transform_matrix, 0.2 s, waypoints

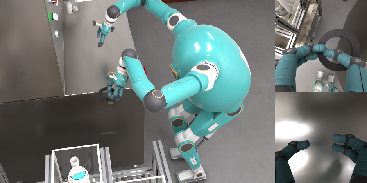R 536 -350 99, 40 -16 -90, -14 -98 12, 46, tips 0 -32 130, 12 31 131, -12 31 131. L 523 174 130, 45 22 -86, 28 -95 -10, 2, tips 0 12 130, 12 1 127, -12 -14 132. Camera 582 1418 1349, -11 -72 -69, -99 16 -1
right matrix: 0.908 -0.135 0.397 0.536 -0.076 -0.984 -0.161 -0.350 0.412 0.116 -0.904 0.099; gripper: 0.046; thumb: 0.000 -0.032 0.130; index: 0.012 0.031 0.131; middle: -0.012 0.031 0.131
left matrix: 0.849 0.279 0.449 0.523 0.195 -0.955 0.224 0.174 0.491 -0.102 -0.865 0.130; gripper: 0.002; thumb: 0.000 0.012 0.130; index: 0.012 0.001 0.127; middle: -0.012 -0.014 0.132

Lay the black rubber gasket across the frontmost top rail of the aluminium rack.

right matrix: 0.908 -0.135 0.396 0.536 -0.076 -0.984 -0.161 -0.350 0.411 0.116 -0.904 0.098; index: 0.012 0.031 0.130
left matrix: 0.812 0.417 0.408 0.502 0.316 -0.903 0.292 0.224 0.490 -0.108 -0.865 0.131; gripper: 0.000; thumb: 0.000 0.003 0.124; middle: -0.012 -0.002 0.125
